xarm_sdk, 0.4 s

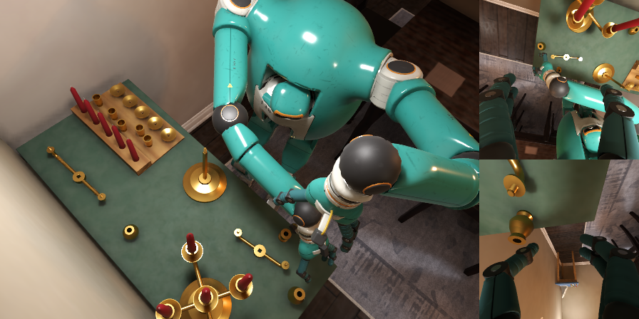R 454 322 100, 18 50 -84, -95 32 -1, 64, tips 0 -41 146, 12 40 147, -12 40 147. L 489 208 442, 0 0 -100, 0 -100 0, 126, tips 0 75 145, 12 -74 147, -12 -74 147. Base. Camera 746 138 1014, -44 -17 -88, -52 85 10
right.set_servo_cartesian([454.4, 321.7, 99.7, -179.3, 32.3, -108.1])
right.set_gripper_position(430)
right.move_thumb(0.0, -41.0, 145.5)
right.move_index(11.5, 39.8, 147.0)
right.move_middle(-11.5, 39.8, 147.0)
left.set_servo_cartesian([489.0, 208.2, 441.8, 179.9, -0.1, 0.1])
left.set_gripper_position(850)
left.move_thumb(0.0, 75.1, 145.4)
left.move_index(11.5, -74.1, 146.5)
left.move_middle(-11.5, -74.1, 146.5)
base.move(0.0, 0.0, 0.0)

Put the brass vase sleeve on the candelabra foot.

right.set_servo_cartesian([514.4, 310.5, 98.5, -179.3, 38.9, -121.7])
right.set_gripper_position(434)
right.move_thumb(0.0, -41.4, 145.5)
right.move_index(11.5, 40.2, 147.1)
right.move_middle(-11.5, 40.2, 147.1)
left.set_servo_cartesian([489.1, 208.3, 441.8, 179.9, -0.1, 0.1])
base.move(0.1, -0.1, 0.0)
